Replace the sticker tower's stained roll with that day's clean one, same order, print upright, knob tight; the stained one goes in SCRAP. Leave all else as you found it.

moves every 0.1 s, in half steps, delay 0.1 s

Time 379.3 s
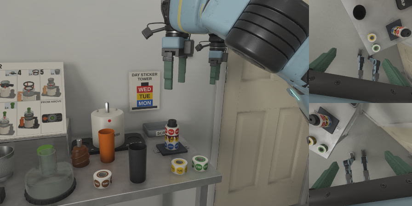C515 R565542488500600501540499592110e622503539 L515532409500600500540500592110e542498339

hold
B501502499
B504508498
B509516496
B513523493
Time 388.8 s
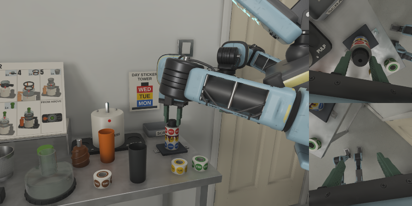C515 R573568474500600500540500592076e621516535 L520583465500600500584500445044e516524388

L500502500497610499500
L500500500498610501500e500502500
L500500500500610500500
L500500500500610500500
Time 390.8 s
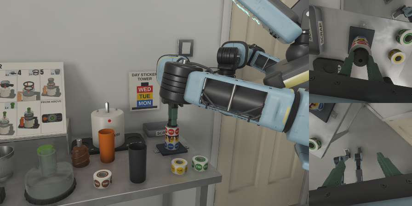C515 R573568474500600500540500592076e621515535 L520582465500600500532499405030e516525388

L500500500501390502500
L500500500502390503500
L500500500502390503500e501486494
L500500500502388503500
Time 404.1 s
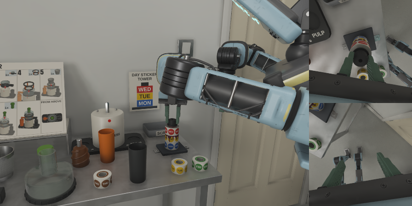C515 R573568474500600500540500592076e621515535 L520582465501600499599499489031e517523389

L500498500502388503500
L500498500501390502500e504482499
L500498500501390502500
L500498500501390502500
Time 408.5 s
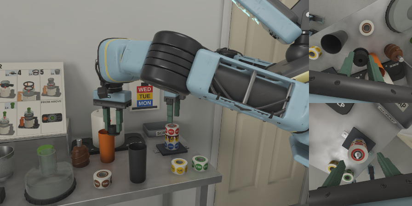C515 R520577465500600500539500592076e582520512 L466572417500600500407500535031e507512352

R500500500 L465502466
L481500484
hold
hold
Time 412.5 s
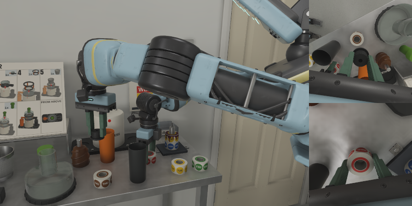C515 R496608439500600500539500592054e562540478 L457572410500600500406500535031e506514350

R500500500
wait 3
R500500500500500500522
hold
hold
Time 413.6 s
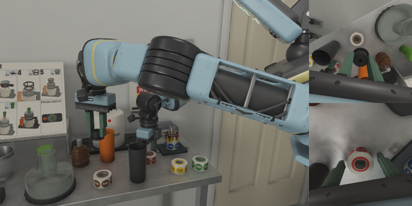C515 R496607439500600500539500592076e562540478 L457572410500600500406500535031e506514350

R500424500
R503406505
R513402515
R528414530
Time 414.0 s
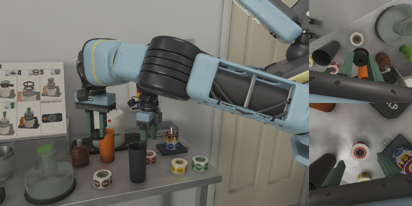C515 R496590440500600500539500592076e562532480 L457572409500600500406500535031e506514350

R547438550
R561458567
R567466576
R567480573e555480586
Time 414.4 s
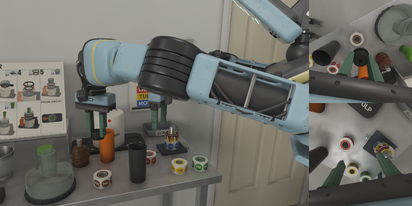C515 R507577451500600500539500592076e569523494 L457572410500600500406500535031e506514350

R563508566e553496577
R547540550e539514556
R524562527
R505566507
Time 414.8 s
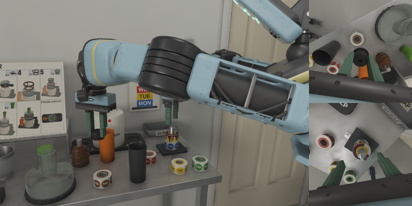C515 R519580464500600500539500592076e580522511 L457572410500600500406500535031e506514350

R500564500
R501556497
R502546499
R500534500500500500473
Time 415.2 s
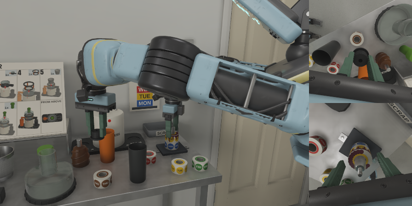C515 R519594464500600500539500592076e580529512 L457572409500600500406500535031e506514350

R500518500
hold
R500500500
hold
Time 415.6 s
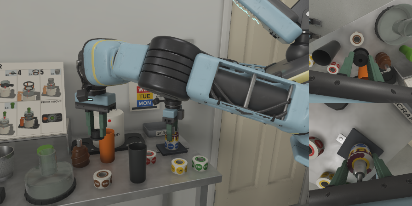C515 R519597464500600500539500592054e580531512 L457572410500600500406500535031e506514350

hold
R500500500500500500495
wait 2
R500478500
R500454500
R500430500
R500418500e506454498 Le500500500
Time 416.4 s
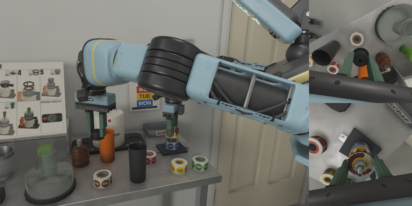C515 R519592464500600500539500592054e580529512 L457572410500600500406500535031e506514350

R498406501e511448498
R498412508500504500500
R494446531500514500500
R489480554500526500500
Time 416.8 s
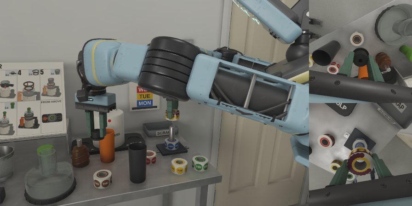C515 R519572466500600500542500591054e581519512 L457572409500600500406500535031e506514350

R486512571500534500500
R484526579500536500500
R484532582500536500500
R484532582500536500500
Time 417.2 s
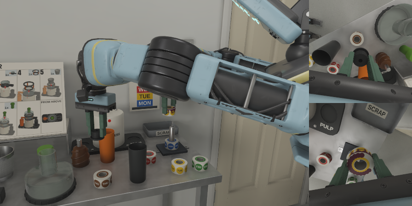C515 R516574481500600500563500578054e585520516 L457572410500600500406500535031e506514350

R485534583500538500500
R484534579500538500500
R485536573501538502500e503514508
R488544564503534501500e503516505
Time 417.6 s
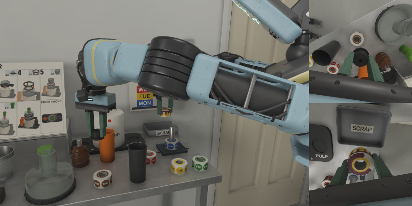C515 R512582499500600499583500556054e587525519 L457572410500600500406500535031e506514350

R491568547502522499500e499534503
R494588526500508500500e496542501
R498586511
R499564503
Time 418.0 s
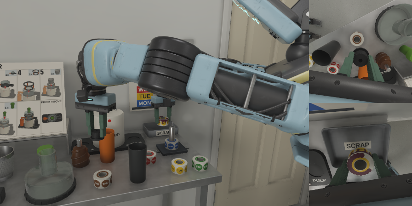C515 R511598508500600500589500545054e587532520 L457572410500600500406500535031e506514350

R502548499
R499530498
R500514500
R500504500
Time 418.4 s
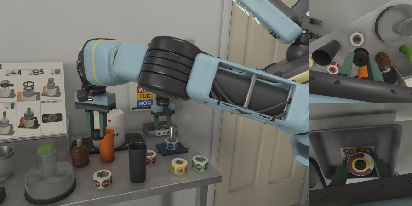C515 R511607508500600500589500545054e586537519 L457572410500600500406500535031e506514350

hold
hold
R500502500500500500522
hold
hold
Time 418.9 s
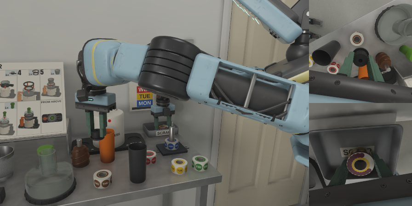C515 R511607508500600500589500545063e586538519 L457572410500600500406500535031e506514350

hold
R500490500
R500472500
R501448497
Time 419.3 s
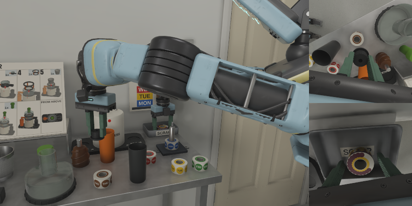C515 R511606508500600500589500545076e586537519 L457572410500600500406500535031e506514350

R502426489
R504420471500496500500
R507428447500488500500
R511446424500480500500
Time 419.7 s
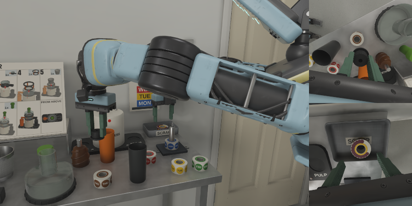C515 R511590503500600500588500547076e587530520 L457572410500600500406500535031e506514350

R514464410500476500500
R515474402500476500500e485478481 Le500500500
R515480402499476498500e481478476
R515482402499476498500
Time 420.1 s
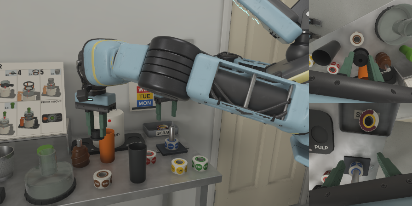C515 R514582484500600500579500562076e586525517 L457572410500600500406500535031e506514350

R513482403500476500500
R513482403500476500500
R515480402500476500500
R515482402500476500500
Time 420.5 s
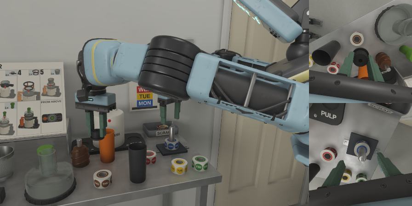C515 R517578462500600500566500575076e580522511 L457572410500600500406500535031e506513350

R513482403498476501500
R513486403497476499500
R513492403499474498500e470486443
R512512409500476500500e470496443
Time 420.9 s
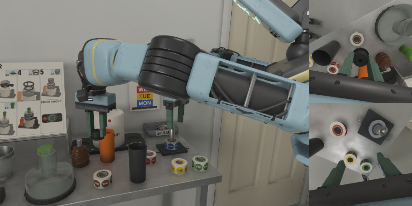C515 R520575441500600500551500586076e573520501 L457572410500600500406500535031e506513350

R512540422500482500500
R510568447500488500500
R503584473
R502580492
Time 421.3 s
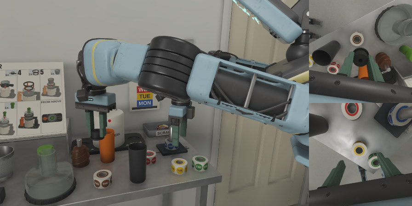C515 R522586426500600501540499592076e567522490 L457572409500600500406500535031e506514350

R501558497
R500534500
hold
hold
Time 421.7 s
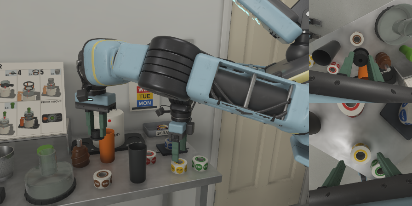C515 R522597425500600500540500592076e566530489 L457572410500600500406500535031e506514350

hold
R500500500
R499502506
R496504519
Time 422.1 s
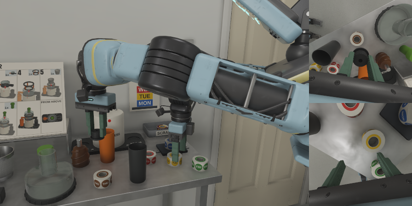C515 R522597425500600500540500592076e566530489 L457572409500600500406500535031e506514350

R492510535
R491516543
R492526537
R496538519
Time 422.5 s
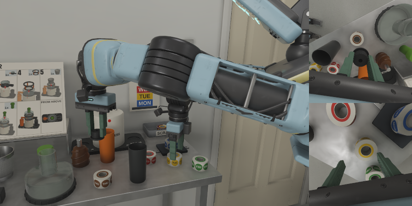C515 R521599433500600500540500592076e567531493 L457572410500600500406500535031e506514350

R499540506
R500534500
R500522500500500500473
R500512500
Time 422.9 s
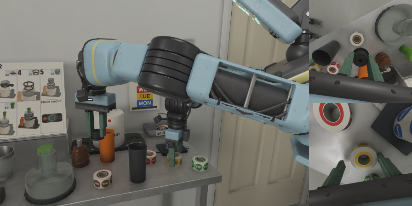C515 R521607434500600500540500592076e568536495 L457572409500600500406500535031e506514350

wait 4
R500500500500500500495
hold
hold
R500480500e501484502
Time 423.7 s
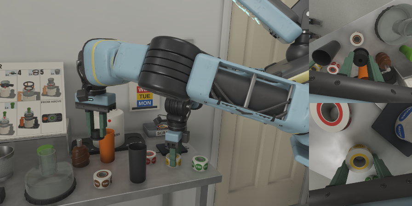C515 R520608434500600500540500592054e568536494 L457572410500600500406500535031e506514350

R501456502e502470503
R499428506e507456507
R499410513
R499404527
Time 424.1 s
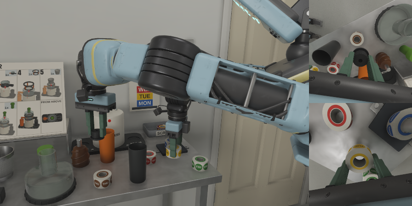C515 R520596435500600500540500592054e568531495 L457572410499600500406499535031e506513350

R502410545
R501420565
R500434580
R500450588
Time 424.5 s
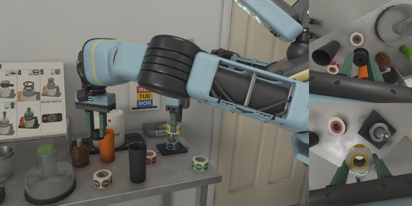C515 R521578447500600500540500592054e574521502 L457572409500600500406500535031e506513350

R500466585
R500490563500500500500
R498512536
R500516514
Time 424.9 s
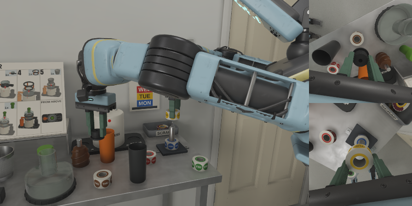C515 R521573463500600500540500592054e581519511 L457572410500600500406500535031e506513350

hold
hold
hold
R498516501
R497534499e496508498
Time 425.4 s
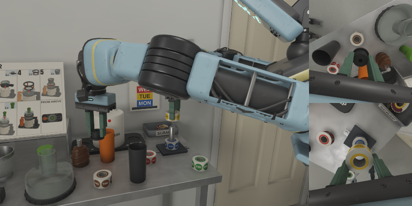C515 R521574463500600500540500592054e582520512 L457572410500600500406500535031e506513350

R499538498e497510499
R500534500
R501542502
R500552500
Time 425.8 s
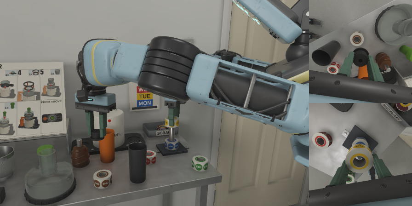C515 R520582463500600500540500592054e581523512 L457572409500600500406500535031e506514350

R500556500
R500554500
R500542500
R500528500
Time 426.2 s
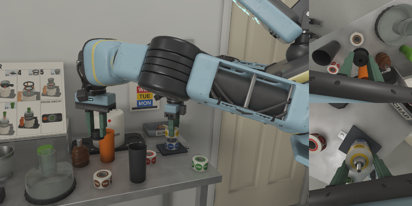C515 R521593463500600500540500592053e580529513 L457572409500600500406500535031e506514350

R500514500
hold
hold
R500500500500500500522
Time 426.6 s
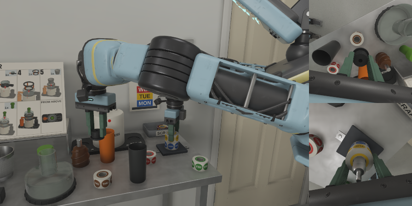C515 R521597463500600500540500592053e580531513 L457572410500600500406500535031e506514350

hold
hold
hold
R500490500
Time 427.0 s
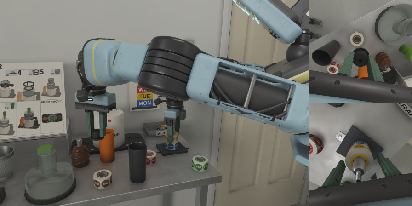C515 R520597463500600500540500592075e580531513 L457572410500600500406500535031e506514350

R500470500
R499442498
R495418496
R481414484e489456476
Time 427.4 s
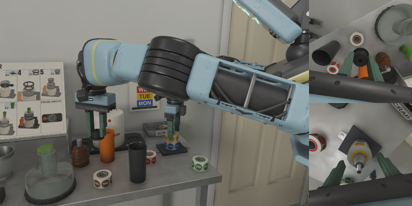C515 R520590463500600500540500592075e581528513 L457572410500600500406500535031e506514350

R462424463e472456452
R444450444
R432486433
R430518430
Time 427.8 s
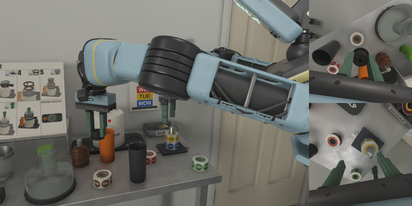C515 R513575456500600500540500592075e575520503 L457572410500600500406500535031e506514350

R432544433
R444566447
R459584462
R478582479
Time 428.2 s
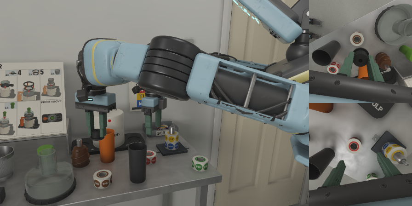C515 R499582442501600500540500592075e564526484 L457572409500600500406500535031e506514350

R492564491
R497538499
R498516501
hold
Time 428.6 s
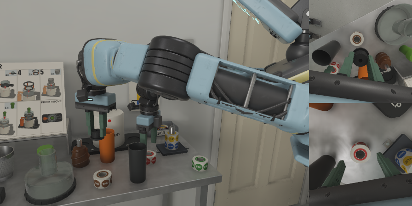C515 R496596439500600500540500592075e562534479 L457572410500600500406500535031e506514350

hold
hold
R501516502
R501530502
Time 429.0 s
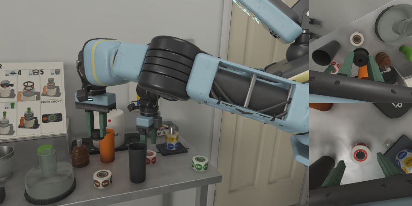C515 R496597439500600500540500592075e562534479 L457572410500600500406500535031e506514350

R500540500
R500542500
R500538500
R500524500500500500473
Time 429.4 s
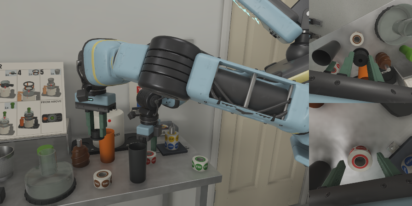C515 R496606439500600500540500592075e562539479 L457572409500600500406500535031e506514350

R500514500
R500506500
R500502500
hold
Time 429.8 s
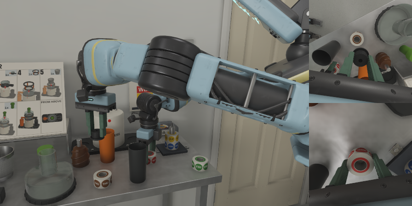C515 R496608439500600500540500592054e562541478 L457572410500600500406500535031e506514350

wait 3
R500480500
R501456502
R508428509
R518410519
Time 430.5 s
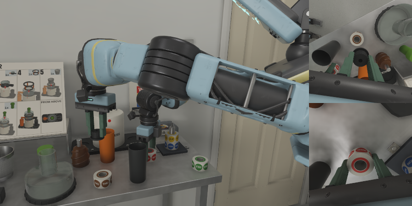C515 R496604439500600500540500592054e562538479 L457572410500600500406500535031e506514350

R531408534e523438555
R546418549
R555428559
R559436564
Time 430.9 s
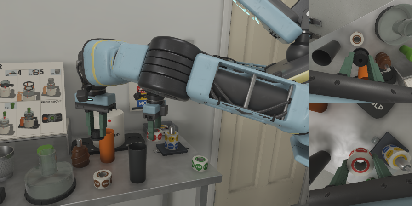C515 R502585446499600500540500592054e567526491 L457572409500600500406500535031e506514350

R561446567
R559456564
R546484549
R525510529
